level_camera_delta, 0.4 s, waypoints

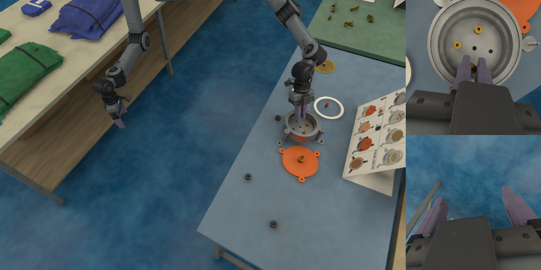R -453 1012 766, 11 99 -8, -11 9 99, 94. L 392 945 698, 11 91 -40, -96 0 -28, 13. Base. Camera 1041, -4 84 54, 100 5 0

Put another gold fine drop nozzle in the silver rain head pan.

R500500500 L499507499500500500487 B500500500
